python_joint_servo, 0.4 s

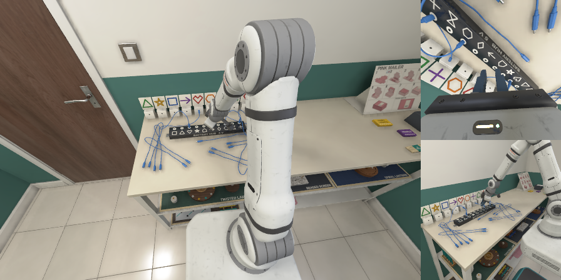R joints -8 22 122 8 4 -50, 603 81 115, 52 8 -85, -68 64 -35, 19. Torso joints 519. Base. Camera 1 143 687, 64 -6 -76, -9 -100 0
arm.servo_j([-0.144, 0.389, 2.135, 0.132, 0.064, -0.881])
arm.gripper.move(0.019)
torso.move(0.519)
base.move(0.000, 0.000, 0.000)

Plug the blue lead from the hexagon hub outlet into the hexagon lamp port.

arm.servo_j([-0.190, 0.414, 2.049, 0.281, 0.322, -1.291])
